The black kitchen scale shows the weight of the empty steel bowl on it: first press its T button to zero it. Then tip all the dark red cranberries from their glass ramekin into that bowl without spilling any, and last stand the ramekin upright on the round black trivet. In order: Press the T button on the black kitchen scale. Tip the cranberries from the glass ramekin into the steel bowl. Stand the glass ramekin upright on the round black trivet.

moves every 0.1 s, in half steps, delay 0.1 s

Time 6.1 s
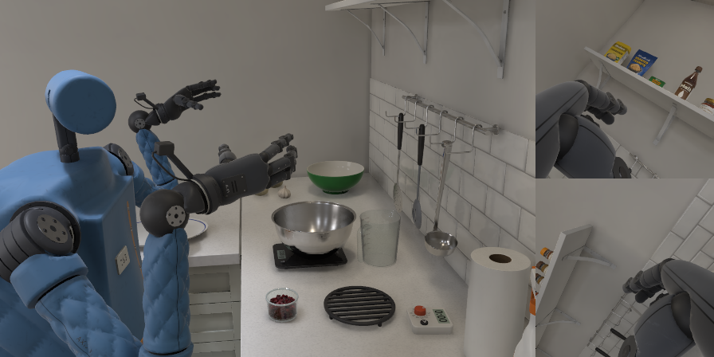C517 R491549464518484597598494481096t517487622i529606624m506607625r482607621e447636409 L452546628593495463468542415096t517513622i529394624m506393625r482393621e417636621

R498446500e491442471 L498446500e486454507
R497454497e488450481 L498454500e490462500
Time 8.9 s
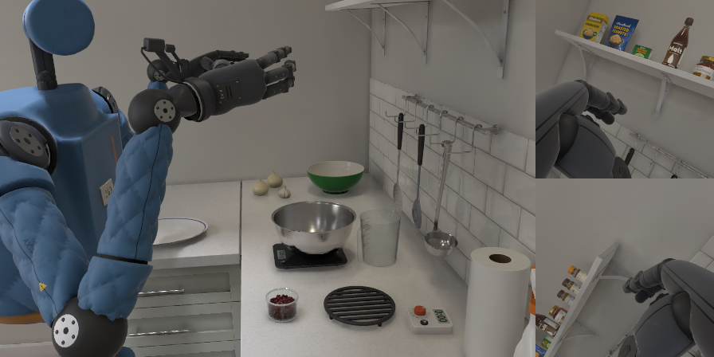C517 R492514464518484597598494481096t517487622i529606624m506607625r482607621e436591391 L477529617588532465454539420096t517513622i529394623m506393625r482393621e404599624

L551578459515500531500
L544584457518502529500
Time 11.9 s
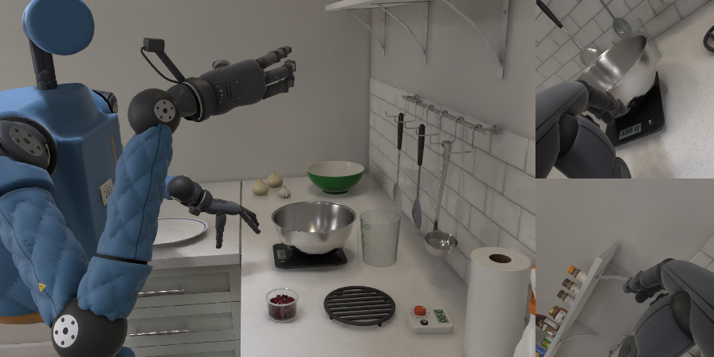C517 R492514464518484597598494481096t517487622i529606624m506607625r482607621e436591391 L471643581521597508409522465096t517513622i529394623m506393625r482393621e378605620

hold
Lt505497501i500498499m500499500
Lt534477502i501491496m500492499r500497499
Lt557447490i503475486m500481496r499488495
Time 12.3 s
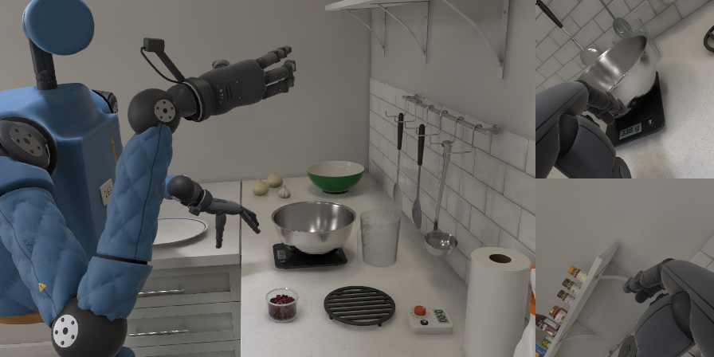C517 R492514464518484597598494481096t517487622i529606624m506607625r482607621e436591391 L471643581521597508409522465096t518512622i529394623m506393625r482393621e378605620

Lt552421469i504467476m500463484r498476488
Lt514413455i503474478m500466480r497474484
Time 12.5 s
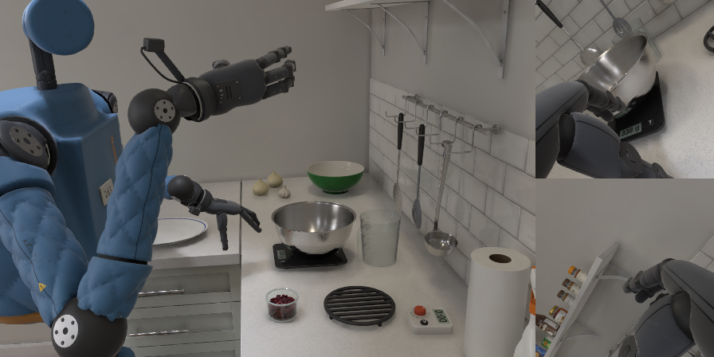C517 R492514464518484597598494481096t517487622i529606624m506607625r482607621e436591391 L471643581521597508409522465090t553490623i530384619m506383623r482388619e378605620

Lt486437463m500483488r498477483
Lt479467481m500491491r499487488
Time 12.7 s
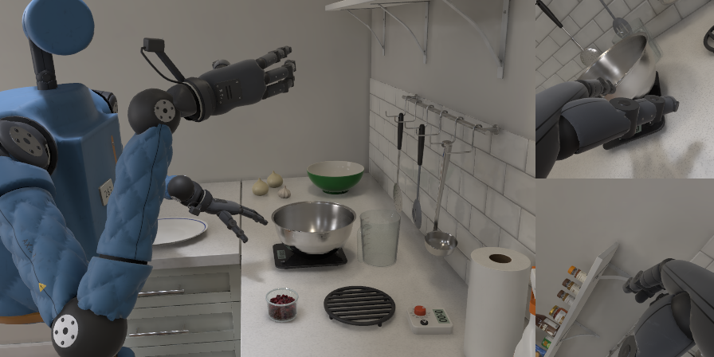C517 R492514464518484597598494481096t517487622i529606624m506607625r482607621e436591391 L471643581521597508409522465056t583432594i533362602m506356611r480370610e378605620

Lt489491496i500500499m500496496
Lt494502506i499507507m500520514r501509507
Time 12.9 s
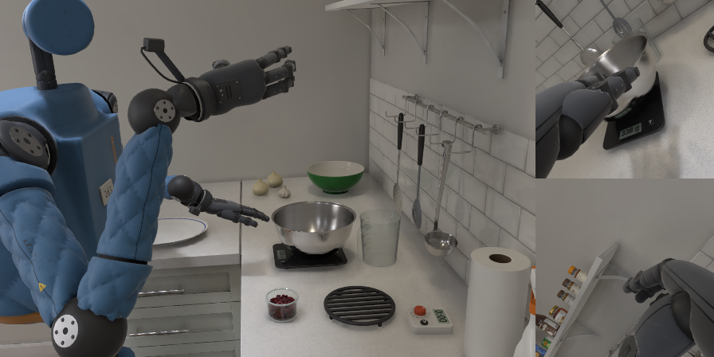C517 R492514464518484597598494481096t517487622i529606624m506607625r482607621e436591391 L471643581521597508409522465032t567402576i533358597m506351605r478357599e378605620

Lt492510513i498517515m500579518r505552520
Lt484516516i497522517m500605480r509595497
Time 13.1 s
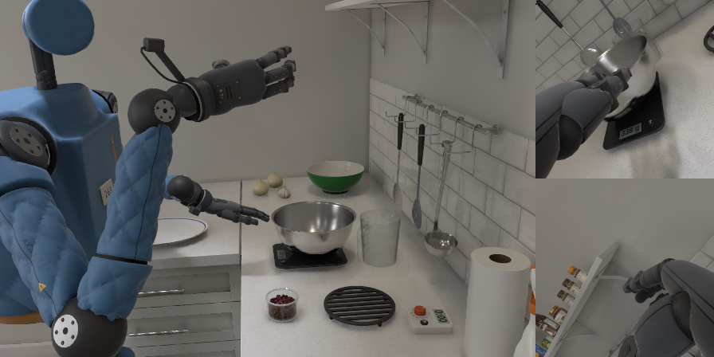C517 R492514464518484597598494481096t517487622i529606624m506607625r482607621e436591391 L471643581521597508409522465028t562401578i533360599m506354608r479360602e378605620

Lt476517512i497523515m500578443r507587455
Lm500530451r503547444
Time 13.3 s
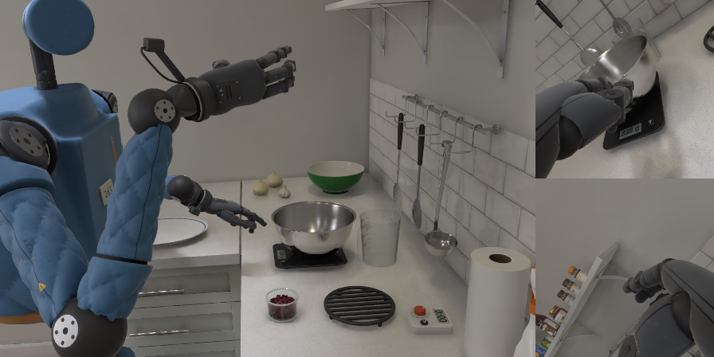C517 R492514464518484597598494481096t517487622i529606624m506607625r482607621e436591391 L471643581521597508409522465002t558407586i532370608m506407625r482395619e378605620

Lt491506501i499509505
Lt497504502m500500493
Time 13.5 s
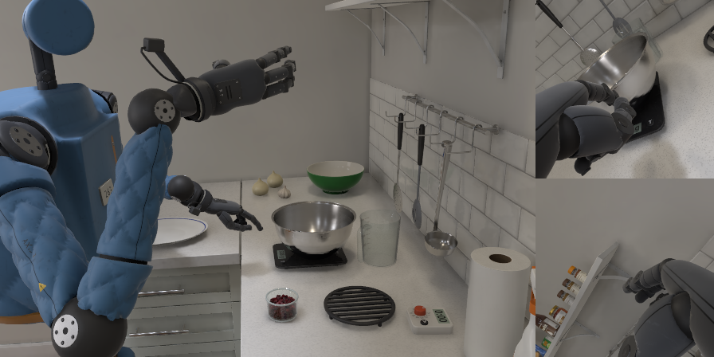C517 R492514464518484597598494481096t517487622i529606624m506607625r482607621e436591391 L471643581521597508409522465000t539419594i530387619m506460573r487463574e378605620

Lt498502501m500499495r500499494
L504502501
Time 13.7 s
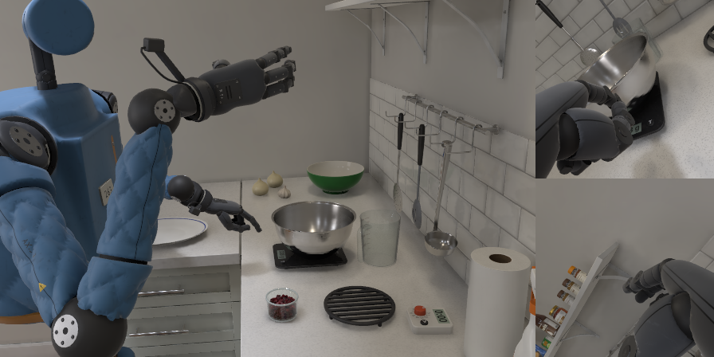C517 R492514464518484597598494481096t517487622i529606624m506607625r482607621e436591391 L471643581521597508409522465000t537422594i530390621m506460569r487464564e378605620

L511510505t499500499m500500498r500499497
L522526510
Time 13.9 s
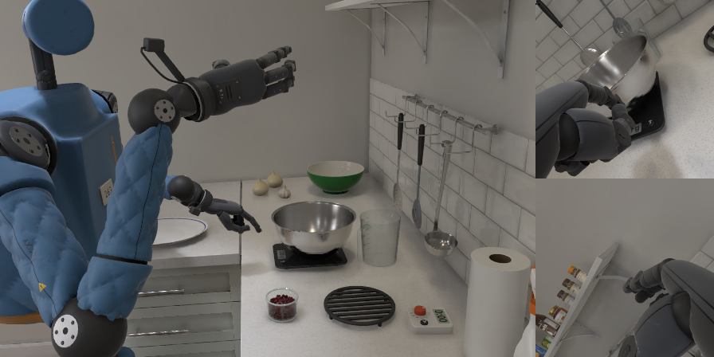C517 R492514464518484597598494481096t517487622i529606624m506607625r482607621e436591391 L471644581521597508409522465000t535423595i529390621m506459565r487463561e378606620

L537546515
L545560517e526514486
